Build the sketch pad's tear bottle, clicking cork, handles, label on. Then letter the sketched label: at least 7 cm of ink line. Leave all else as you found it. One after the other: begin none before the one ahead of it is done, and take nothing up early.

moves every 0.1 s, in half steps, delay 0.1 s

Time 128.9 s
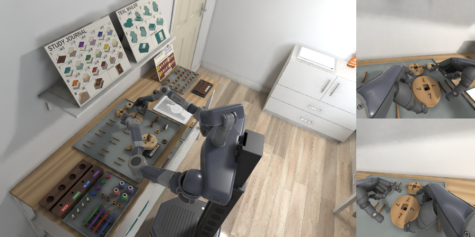C545 R478813572468572438411500546058t515497624i515597626m506543574r490541566l478539559e586793557 L468814553533572561588500453058t515504625i515403626m506456575r490460566l478461560e491774431

L500496497
hold
R501500499 L501500499
R501512499 L500512500
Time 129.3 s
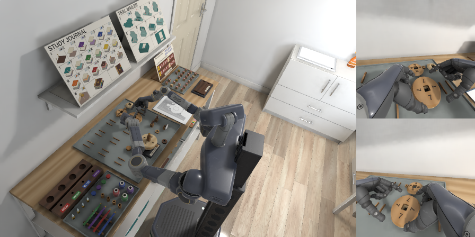C545 R478813572468572439411500546058t515497624i515597626m506543574r490541566l478539559e586793557 L468813553532572561588500453058t515504625i515403626m506456575r490460566l478461560e492774432

R500524497e496506496 L499524501e509506511
R499532499497500500500e496506496 L499532501500498500500
R499534499 L500534500
R500528497500500500500 L501528499
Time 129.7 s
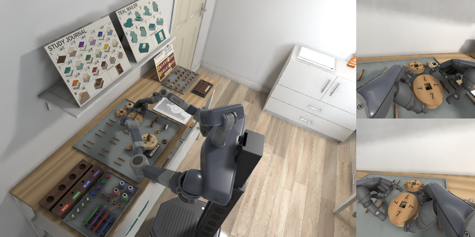C545 R477819572468571438411500546058t515497624i515597626m506543574r490541566l478539559e586794556 L467819554532572561589500454058t515504625i515403626m506456575r490460566l478461560e493775434

R501518496 L501518496
R503508497 L501508496
hold
R501498499
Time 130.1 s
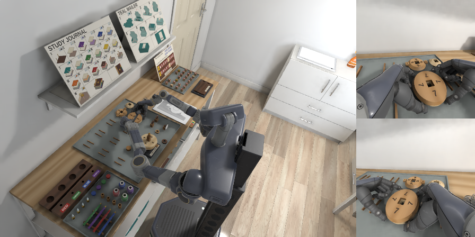C545 R477823572468572438411500546058t515497624i515597626m506543574r490541566l478539559e585797555 L467823554532572561589500454058t515504625i515403626m506456575r490460566l478461560e494778435

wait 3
L504496496
L504496493
L503496494
hold
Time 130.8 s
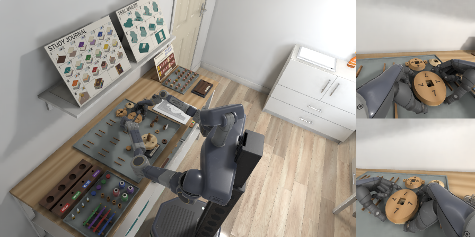C545 R477823572468572438411500546058t515497624i515597626m506543574r490541566l478539559e585797555 L467823554532572562589500454058t515504625i515403626m506456575r490460566l478461560e494778434

hold
Rt500508500i500493500 Lt500494500i500508500
Rt500511500i500489500 L503496497t500490500i500511500
hold
Rt500499500i500502500m500500499r500500499 Lt500499500i500504500
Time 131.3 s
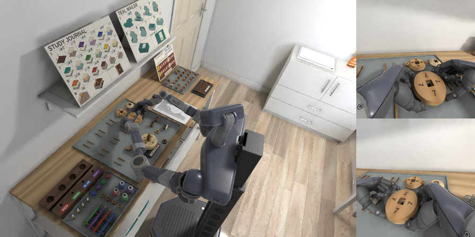C545 R477823572468572438411500546046t515505625i515589626m506543574r490541566l478539559e585796555 L467823554532572561589500454047t515497625i515412626m506456575r490460566l478461560e494778434

Rt500501500i500501500 Lt500504500i500499500m500500499r500500499l501500499
Rm500500498l501500499 Lt501501500i500501500
Ri500498500r500500499 Lm500500498
Lr500500499l500499499
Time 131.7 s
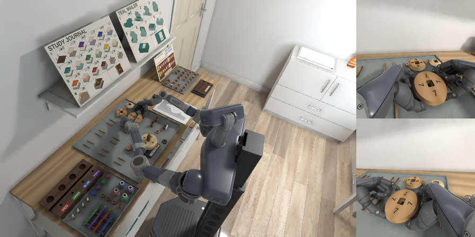C545 R477823572468572438411500546045t514506625i515589626m506543573r490541565l479539559e585796555 L467823554532572561589500454047t515497625i515413626m506456574r490460565l479461559e494778434

hold
Rt501501500
hold
hold
hold
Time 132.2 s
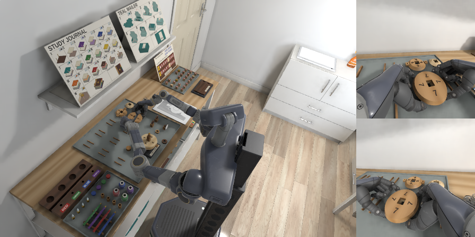C545 R477823572468572438411500546045t515506624i515589626m506543572r490540565l479539558e585797555 L467823554532572561589500454046t515496625i515414625m506456573r490459565l479460558e494778434

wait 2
R501494496 L503494497
R501482493 L504482496
R504466490 L507466490
R514450472 L515450471
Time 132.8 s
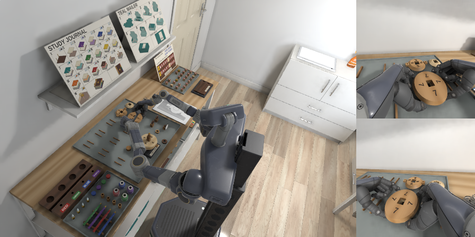C545 R477822571468572438411500546044t515506624i515589626m506543572r490540565l479539558e586796555 L467821554532572561589500454046t515496625i515414625m506456573r490459565l479460558e494777434

R521440452501500501500 L524440452e462478444
R529436438 L531434436501500501500e458474430
R533434430 L534434429
R533434427501498501500e536488502 L536436427501500501500
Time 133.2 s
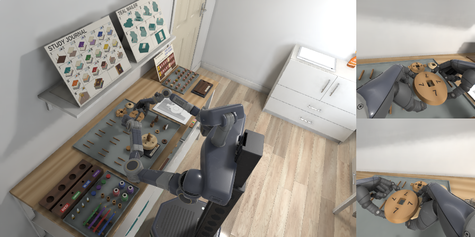C545 R481810563467572439411499546044t515507624i515589626m506543572r490540565l479539558e592795556 L472809545531572562589501454046t515496625i515414625m506456573r490459565l479460558e486772422

R533434427e531484504 L536436427
R534434429e527484506 L536434427
R534436429500498500500e520482507 L536434427500500500500
R533436427501498501500e516480509 L536436427
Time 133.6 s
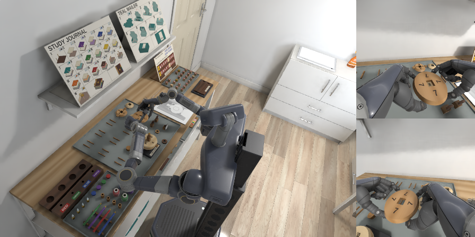C545 R488796547467572439411498546044t515507624i515589626m506543572r490540565l479539558e600793556 L479795529530572563589502455046t515496625i515414626m506456573r490460565l479460558e480768407

R533436427e513478509 L536438427501500501500
R536446424e510482507 L537446426
R537460420500498503500e513486504 L540460420
R539476414 L542476414
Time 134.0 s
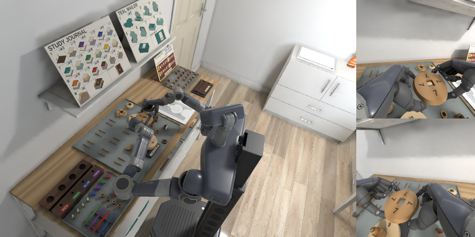C545 R496783531467573440411497545044t515507624i515589626m506543572r490540565l479539558e603788558 L486783514528572564590504456046t515496625i515414626m506456573r490459565l479460558e478763394

R539492414 L542492414501500501500
R532514432500498500500 L535514432e511518440
R521534452 L523534453e512524454
R511538475 L512540478e510528477
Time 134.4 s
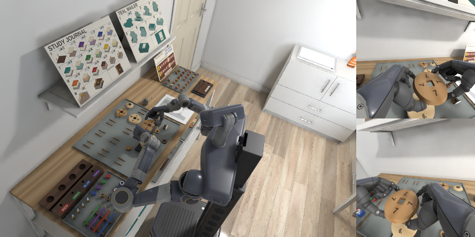C545 R503781514467573440411496545044t515507624i515589626m506543572r490540565l479539558e607789556 L494781497527571565590505457046t515496625i515414626m506456573r490460565l479460558e480765379

R504534493 L504534493e506526487
R501520499 L503520497e504514496
R501504499501500501500 Le501504499
R501498499
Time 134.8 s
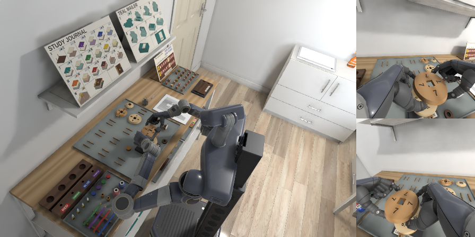C545 R505788512467572439410496544044t515507624i515589626m506543572r490540565l479539558e609794552 L495788494528571564590505456046t515496625i515414626m506456573r490460565l479460558e481769376

hold
hold
hold
L500500500
hold
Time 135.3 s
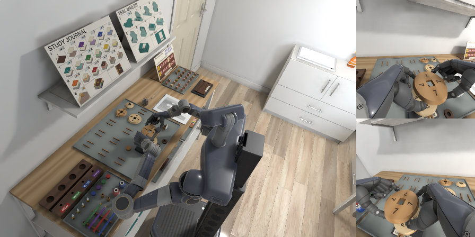C545 R505788512467572440410495544044t515507624i515589626m506543572r490540565l479539558e609795552 L495788494528571564590505456046t515496625i515414626m506456573r490460565l479460558e481769376

hold
hold
R500508497500500503500 L500508500503500503500
R499516499503500505500 L497516500503500505500
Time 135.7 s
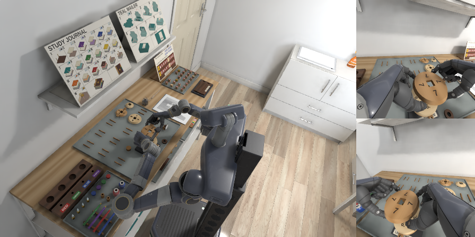C545 R504789512466572440410495544044t515507624i515589626m506543572r490540565l479539558e609795552 L495788494528571564590505456046t515496625i515414626m506456573r490460565l479460558e481770376

R499522499 L499522499
R501526499 L501528499
R501526499 L501526499e505516497
R501522499 L503520497e504510496
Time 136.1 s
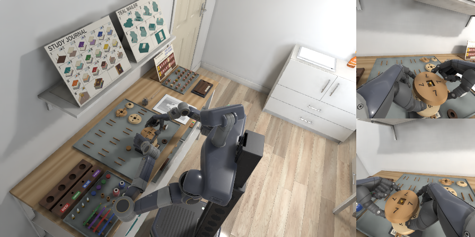C545 R504794512465572441410493544044t515507624i515589626m506543572r490540565l479539558e611799548 L495794494526571565590507456046t515496625i515414626m506456573r490460565l479460558e482774375

L503510497e501504496
R501502499
hold
hold
R501506499499498501500 L501506499500500503500
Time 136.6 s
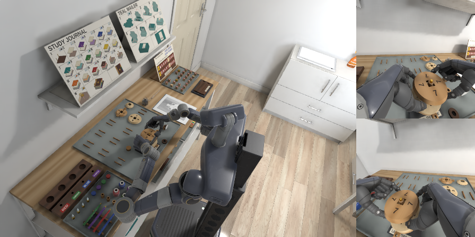C545 R504796512465572441410492544044t515507624i515589626m506543572r490540565l479539558e613801546 L495796494526571565590507456046t515496625i515414626m506456573r490460565l479460558e483775375

R501514499 L501514499500498503500
R501518499500500503500 L503518497
R501520499 L503520497
R501520499500500500500 L501520499
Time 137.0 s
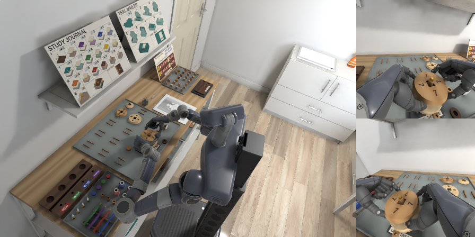C545 R504799512464572440410492543044t515507624i515589626m506543572r490540565l479539558e614803543 L495799494525571565590508457046t515496625i515414626m506456573r490460565l479460558e484778375

R501518499 L501518499
R501510499 L501510499
hold
hold
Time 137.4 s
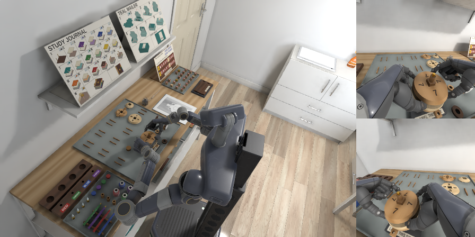C545 R504802512464571440410492543044t517507624i515589626m506543572r490540565l479539558e615805540 L495803494525571565590508457046t515496625i515414626m506456573r490460565l479460558e485781374

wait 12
Rt498500500 Lt500501500
Rt498497500i500502500 Lt500503500i500497500
Rt498492500i500506500m500500501r500500501l500500501 Lt500506499i500492500m500500501r500500501l500500501
Rt498490500i500508500m500500502 Lt499507500i500489500m500500502
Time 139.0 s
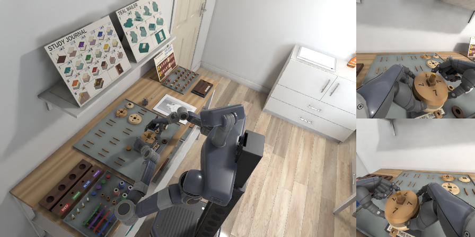C545 R504803512465572440410492543045t517506625i515589626m506543572r490540565l479539558e615805540 L495803494525571565590508457047t516497625i515414626m506456573r490460565l479460558e485781374

Rt498490499
Lt500502500
R503500497t500498500 L501500499
R501502499 L501502499
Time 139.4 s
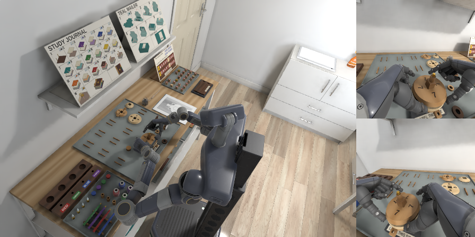C545 R504803512465572440410492543059t515496624i515597626m506543574r490540565l479539559e615805540 L495803494525571565590508457059t514504625i515403625m506456574r490459566l479460559e485781374

R501502499t500501501 L501504499
R501504499t500501500 L501504499
R501506499e504498501 L501504499
R501504499 L501504499
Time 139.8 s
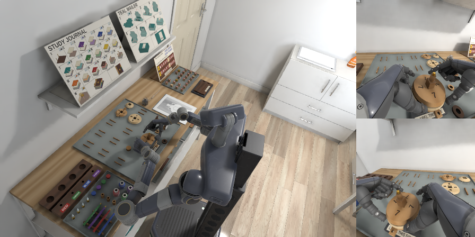C545 R504804512465572440410492543059t515496625i515597626m506543574r490540565l479539559e616806539 L495803494525571565590508457059t515504624i515403625m506456574r490459566l479460559e485782374

R501504499 L500504497
R501502499
L501500499
hold
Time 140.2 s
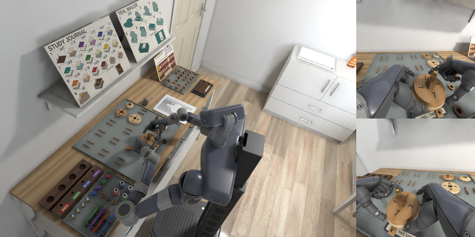C545 R504805512464572440410492543059t515496624i515597626m506543574r490540565l479539559e616805539 L495804494525571565590508457059t515504624i515403625m506456574r490459566l479460559e485782374

hold
R500482500t500498500i500502499 L503484497e493482502
R499466504503500500500t500492499i500509498 L501464493499500501500
R490464520507500495500 L495444479496498502500
R478468537511500494500i501506499 L491432462490496502500
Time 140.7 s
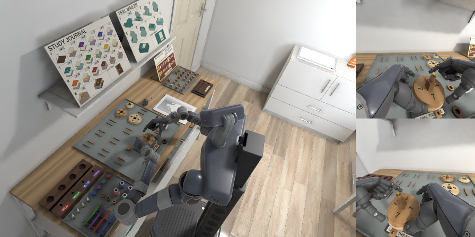C545 R504801512465572441410492543063t515493624i515600625m506543574r490540566l479539559e615804542 L495801493524572565590508457059t515503624i515403626m506456574r490459566l479460559e484779374

R466480553516498491500 L484426446486496504500e491414465
R458494565521498489500 L484428434483496504500e501410457
R454506572522500487500 L483442429482494502500e510428450
R456516573522500487500 L483456429482494502500e516442450
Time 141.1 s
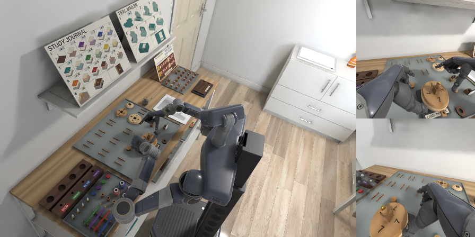C545 R497797524471581449409493541071t515488623i515605624m506543574r490540566l479539559e605793554 L491786482521578559591506459059t515503624i515403626m506456574r490459566l479460559e483762367

R454526575523500489500 L482472427480494504500
R452534575525500487500 L480486426480494504500
R452538575525500487500e450464520 L479494425482494502500e532474446
R453540576525500487500 L478498426482494502500e534478447
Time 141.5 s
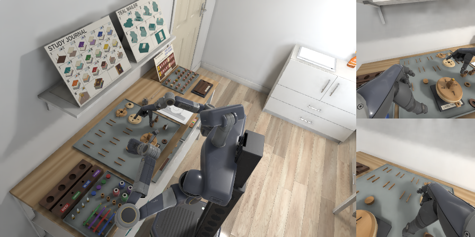C545 R487803541480591464408496540071t515488623i516604624m506543574r490540566l479539559e595785561 L487780466516586548593503463059t515503624i515403626m506456574r490459566l479460559e487752356

R456538573522500487500 L481498429480496504500e533482454
R458536567521500489500 L484498434483496504500e533482463
R467526551518500492500 L486498450487496502500e525488472
R482518532512500495500 L491498468490498502500
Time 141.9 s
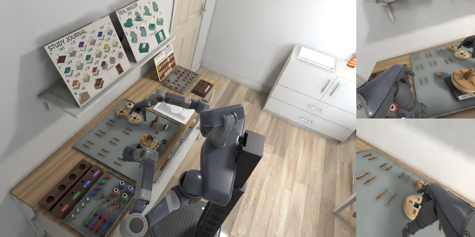C545 R477812558489597479408498539071t515488623i516604624m506543574r490540566l479539559e584779564 L482779450512592536594501467059t515503624i515403626m506456574r490459566l479460559e495748345

R494508516 L498498485
R499502504
L501500499
R501498499500500500500
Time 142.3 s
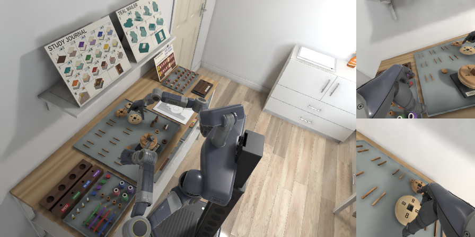C545 R474815563492598484408499539071t515488623i516604624m506543574r490540566l479539559e580778564 L480779446511594532595500468059t515503624i515403626m506456574r490459566l479460559e497747343

hold
R501500499
R500512497
R496526496
R496534496
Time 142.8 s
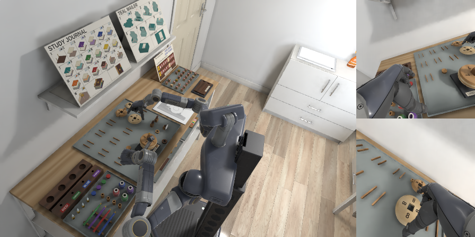C545 R474817563492598484408499538071t515488623i516604624m506543574r490540566l479539559e580778564 L480779446511594532595500468059t515503624i515403626m506456574r490459566l479460559e497747343

R499536499501500499500
R500528500
R501520499
R501510499
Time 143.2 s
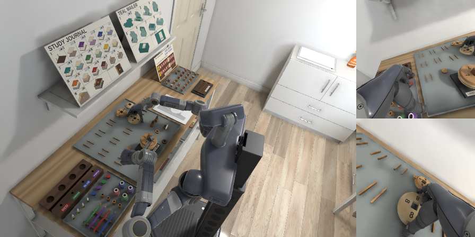C545 R473824563493599484408499538071t515488623i516604624m506543574r490540566l479539559e579782562 L480779446511594532595500468059t515503624i515403626m506456574r490459566l479460559e497747343

R501502499
hold
Ri499502499
Rt500501500i499500500
R501498499t500502501
R501496499
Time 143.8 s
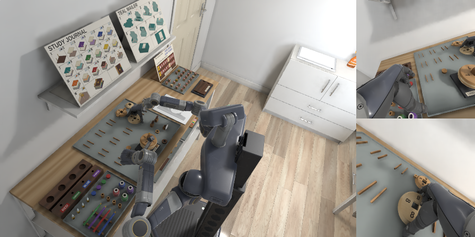C545 R473825563493599485408499538071t515487623i515604624m506543574r490540566l479539559e579783562 L480779446511594532595500468059t515503624i515403626m506456574r490459566l479460559e497747343

R501496499
hold
Rt501502501
hold
Rt500508501i500496501
Rt500505501
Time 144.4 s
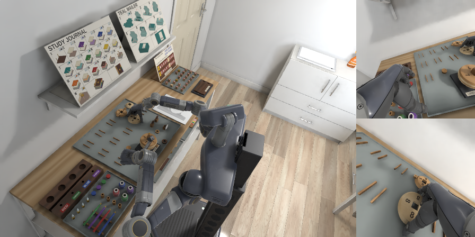C545 R473824563493599485408499538069t515489624i515604624m506543574r490540566l479539559e579782562 L480779446511594532595500468059t515503624i515403626m506456574r490459566l479460559e497747343

R501498499t499506501i500495501
Rt500501501
Rt500504502i501494502m500500498r500500499l500500499
Rm500500497r500500497l500500498
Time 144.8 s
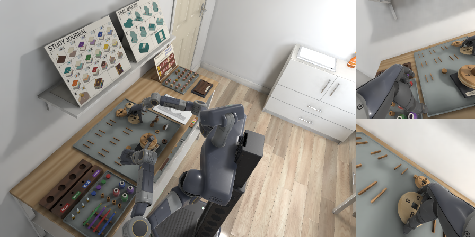C545 R473824563493599485408499538064t515493624i515601625m506543574r490540566l479539559e579782562 L480779446511594532595500468059t515503624i515403626m506456574r490459566l479460559e497747343

Ri500495501m500500497l500500497
Rt500505501m500500497r500500497
Rm500500497l500501498
R501496499r499501498
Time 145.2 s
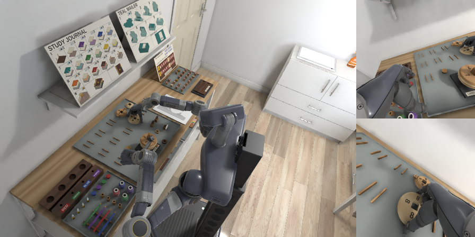C545 R473824563493599485408499538064t515492624i515599625m506543571r491540563l479539557e579782562 L480779446511594532595500468059t515503624i515403626m506456574r490459566l479460559e497747343

R504482496e500488506
R507462490e503480508
R517446469e506478508
R524434446501502501500e512478508
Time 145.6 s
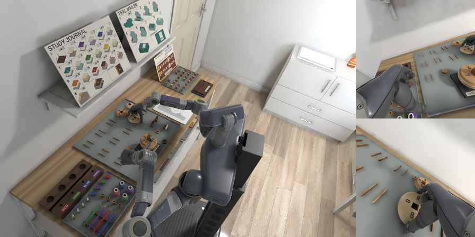C545 R473820562493599485408499538064t515493624i515600625m506543569r490541561l478540555e580780563 L480779446511594532595500468059t515503624i515403626m506456574r490459566l479460559e497747343

R532432432e510472509
R536430424500502500500e508470510
R537432423e500468508
R535432422500502500500e495464509
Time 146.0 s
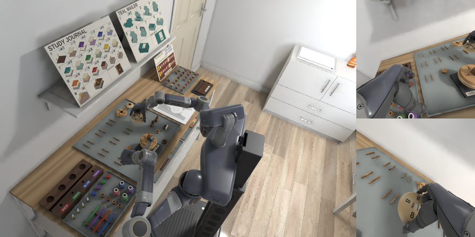C545 R479806548492599486408498540064t515493624i515600625m506543569r490541561l478540555e583774565 L480779446511594532595500468059t515503624i515403626m506456574r490459566l479460559e497747343

R534430423500502500500
R535432422499502499500
R537436420499502499500
R537442420e465454501
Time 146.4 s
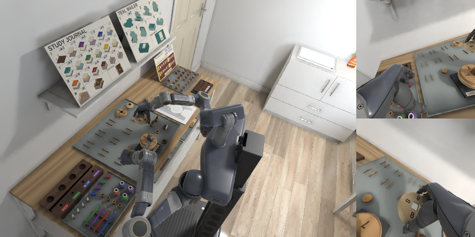C545 R487791532491599486409498542064t515493624i515600625m506543569r490541561l478540555e580766567 L480779446511594532595500468059t515503624i515403626m506456574r490459566l479460559e497747343

R539456414500502500500e463452499
R540474410500502500500
R541492416500502500500
R536508427499502499500
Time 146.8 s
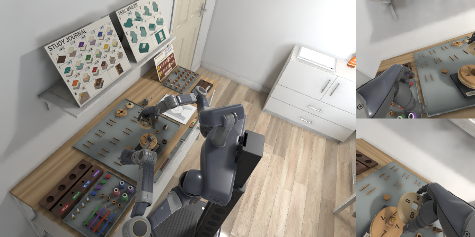C545 R495782513491599486410497543064t515493624i515600625m506543569r490541561l478540555e572757566 L480779446511594532595500468059t515503624i515403626m506456574r490459566l479460559e497747343

R521520452
R509526478
R505518494
L503498500
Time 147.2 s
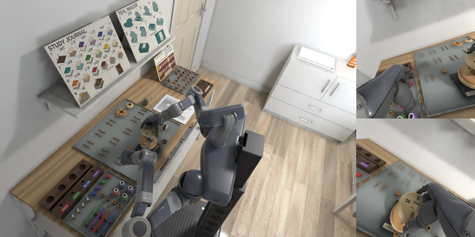C545 R500785502491599486410498544064t515493624i515600625m506543569r490541561l478540555e565756565 L480779446511594532595500468059t515503624i515403626m506456574r490459566l479460559e497747343

hold
hold
R501506501503500497500
R500516503505500497500e497494500
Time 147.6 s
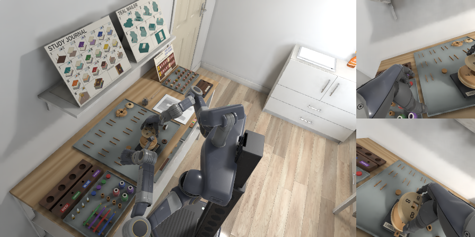C545 R500786502491599486410498544064t515493624i515600625m506543569r490541561l478540555e565757565 L480779446511594532595500468059t515503624i515403626m506456574r490459566l479460559e497747343

R500524503e503498500
R501526501e504514501
R503524500e506516503
R504520498
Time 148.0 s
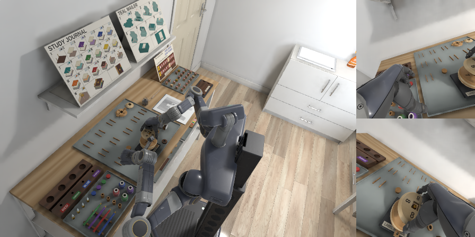C545 R500792503493599488410499544064t515493624i515600625m506543569r490541561l478540555e566757565 L480780446511594532595500468059t515503624i515403626m506456574r490459566l479460559e497747343

R501510499
hold
hold
hold
R503506500
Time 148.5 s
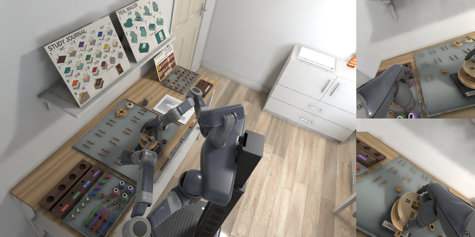C545 R500794503492599488410498544064t515493624i515600625m506543569r490541561l478540555e566759565 L480779446511594532595500468059t515503624i515403626m506456574r490459566l479460559e497747343

R504514498
R503522500
R501524499
R501524499
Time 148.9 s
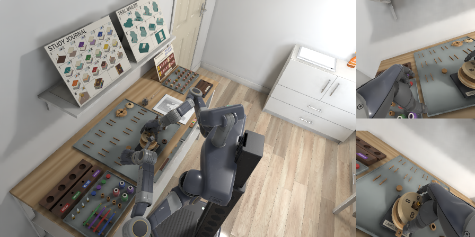C545 R500797503493599488410498544064t515493624i515600625m506543569r490541561l478540555e567761565 L480779446511594532595500468059t515503624i515403626m506456574r490459566l479460559e497747343

R501520499
R501514499500498500500
hold
hold
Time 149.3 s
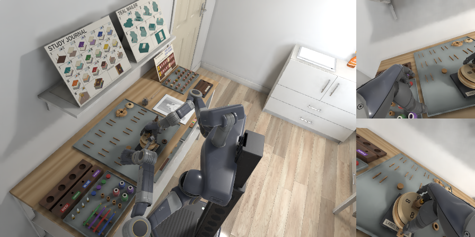C545 R500802503493599488410499543064t515493624i515600625m506543568r490541561l478540555e568763565 L480779446511594532595500468059t515503624i515403626m506456574r490459566l479460559e497747343

hold
Rt500502501i500498501
Rt499500500i500499500
Rt500498500i500501500
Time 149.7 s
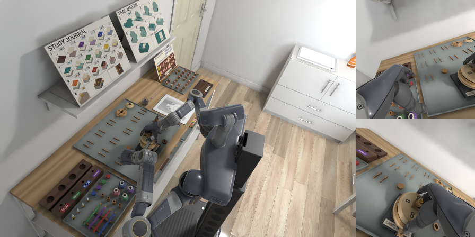C545 R500802503493599488410499543064t515493624i515600625m506543568r490541561l478540555e568764565 L480779446511594532595500468059t515503624i515403626m506456574r490459566l479460559e497747343

Rt500497499i500503499
Rt500497499i500504499
Ri500504499
hold
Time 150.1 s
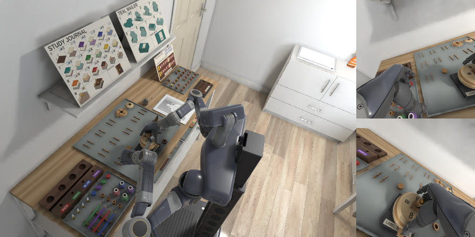C545 R500802503493599488410499543068t515490624i515603625m506543569r490541561l478540555e568764565 L480779446511594532595500468059t515503624i515403626m506456574r490459566l479460559e497747343

hold
hold
hold
hold
hold
hold
hold
hold
Rm500500499
hold
hold
hold
hold
hold
Rm500500501
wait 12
Rm500499499
hold
hold
hold
hold
Rm500501500
hold
Rm500501501
hold
hold
hold
hold
hold
hold
Rm501499500
hold
hold
hold
hold
Rm499500500
Rm499501500
hold
hold
hold
